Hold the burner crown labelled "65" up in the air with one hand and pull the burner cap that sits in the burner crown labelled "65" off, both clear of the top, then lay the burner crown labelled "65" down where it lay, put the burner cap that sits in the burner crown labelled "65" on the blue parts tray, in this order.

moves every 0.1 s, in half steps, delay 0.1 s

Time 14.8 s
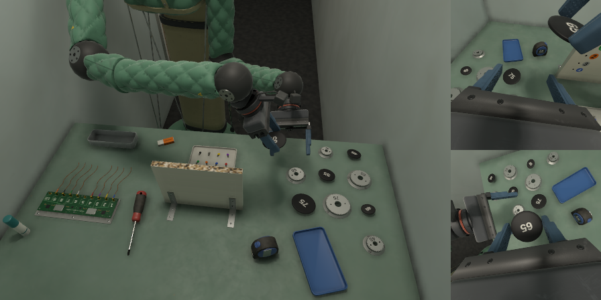C550 R528650379551586493487500401064e391622445 L536667382493544411403516516093e486689536

R531556519 L480488502
R536560523
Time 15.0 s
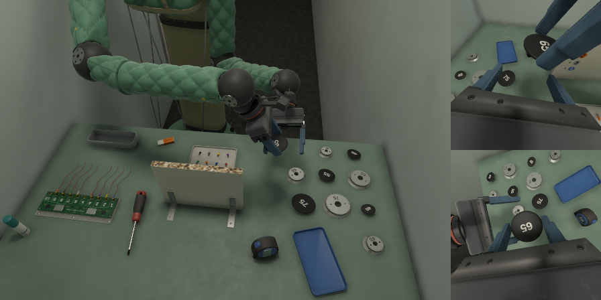C550 R531656381551586493487500401064e394625446 L533666382491544411403516518093e487689537

R528554519e530516516 L499496502
R515540514
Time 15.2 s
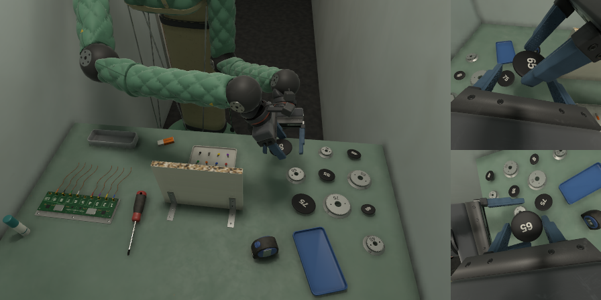C550 R534662382551586493487500401064e397627448 L533666382490544411403516518093e487689537

R505526509
R502516504
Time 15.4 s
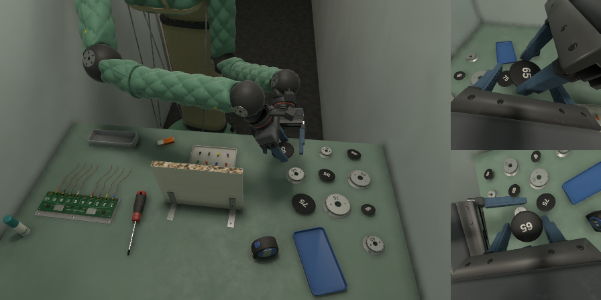C550 R535665383551586493487500401064e397627449 L533666382490544411403516518093e487689536

hold
hold
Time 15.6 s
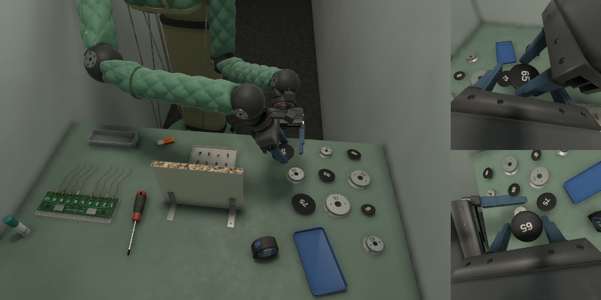C550 R535667383551586493487500401064e398628450 L533666382490544411403516518093e487689536

hold
R498496503
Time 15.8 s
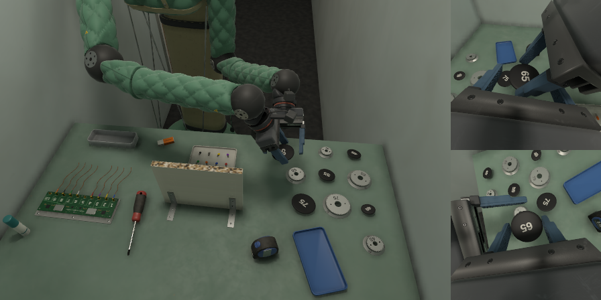C550 R535667383551586493487500401064e398628450 L533666382490544411403516518093e487689536

L498496503500500500460
L498496503500500500460
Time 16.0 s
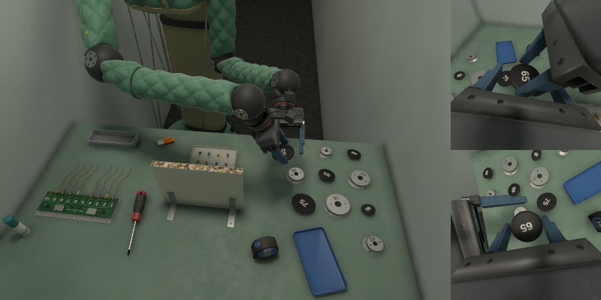C550 R535667383551586493487500401064e398628450 L533666382490544411403516518093e487689536

L499496502500500500460
L499496502500500500460
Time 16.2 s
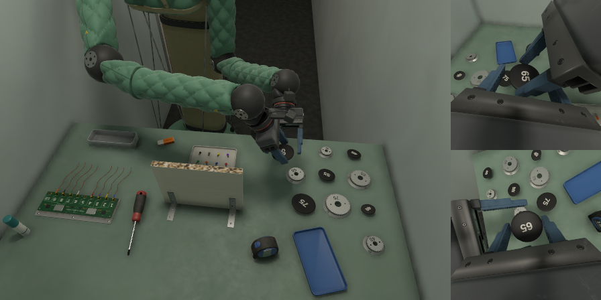C550 R535667383551586493487500401064e398628450 L533666382490544411403516518064e487689536

L499496502500500500460
L499496502500500500490
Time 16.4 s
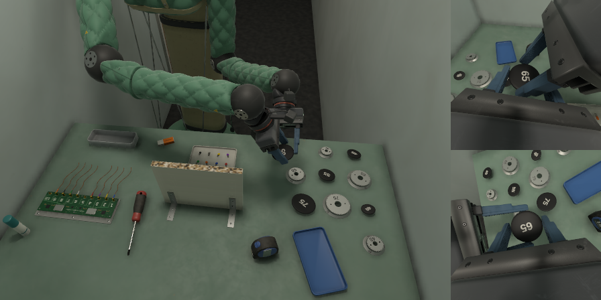C550 R535667383551586493487500401064e398628450 L533666382490544411403516518064e487689536

L499496502498500499490
L499496502498500499490
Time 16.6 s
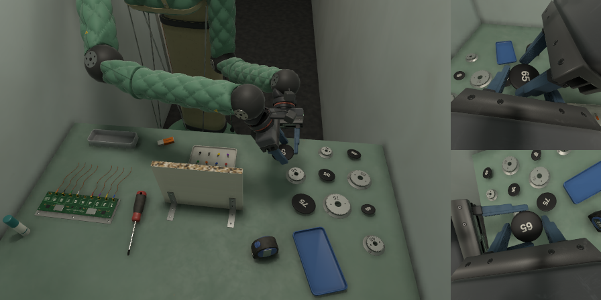C550 R535667383551586493487500401064e398628450 L533666382490544411403516518064e487689536

hold
hold
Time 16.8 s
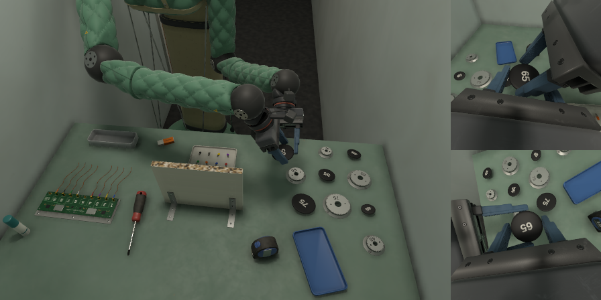C550 R535667383551586493487500401064e398629450 L533666382490544411403516518064e487689536

hold
hold
